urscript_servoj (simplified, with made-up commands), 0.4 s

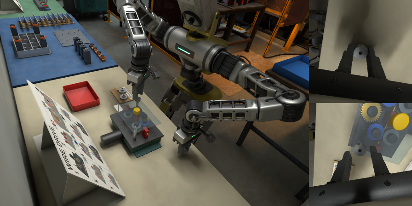R joints 130 6 -120 97 -50 66 139, 385 14 969, 0 0 -100, 92 39 0, 36. L joints 112 68 -125 123 89 -74 142, 354 285 846, -1 0 -100, 100 -1 -1, 25. Torso joints 347. Base. Camera 857 584 1517, -56 -55 -62, -75 65 10
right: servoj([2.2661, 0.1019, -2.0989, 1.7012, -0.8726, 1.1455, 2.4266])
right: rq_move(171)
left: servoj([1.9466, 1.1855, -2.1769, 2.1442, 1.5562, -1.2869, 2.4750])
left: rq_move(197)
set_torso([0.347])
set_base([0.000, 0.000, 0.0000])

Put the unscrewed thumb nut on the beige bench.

right: servoj([2.2361, 0.0875, -2.1272, 1.7214, -0.9036, 1.0937, 2.4477])
left: servoj([1.8826, 1.1910, -2.1342, 2.1395, 1.5265, -1.2850, 2.4793])
left: rq_move(211)
set_base([0.000, 0.000, -0.0002])
